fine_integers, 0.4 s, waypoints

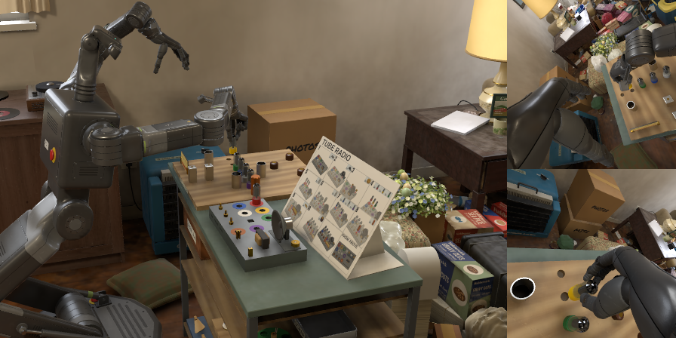R 641 120 127, 0 0 -100, 75 66 0, 18, tips 16 31 124, 24 63 125, 5 63 125, -10 40 60, -21 40 54. L 434 194 403, 0 0 -100, -100 0 0, 96, tips 15 12 123, 21 -106 124, 4 -106 125, -13 -107 122, -28 -104 102. Base. Camera -415 -1997 1006, 44 81 -39, 88 -47 1
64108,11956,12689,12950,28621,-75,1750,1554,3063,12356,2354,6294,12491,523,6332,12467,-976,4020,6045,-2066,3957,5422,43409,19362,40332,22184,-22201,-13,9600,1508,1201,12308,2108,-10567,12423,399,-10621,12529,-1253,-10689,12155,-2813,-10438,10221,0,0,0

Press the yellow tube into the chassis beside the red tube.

62490,5753,18837,14374,28000,-104,292,1838,5527,11382,2167,5019,12071,520,5144,11930,-976,4120,5745,-2054,3962,5265,43374,19338,40352,22192,-22209,-22,9600,1508,1201,12308,2108,-10567,12423,399,-10621,12529,-1253,-10689,12155,-2813,-10439,10221,-2,3,5
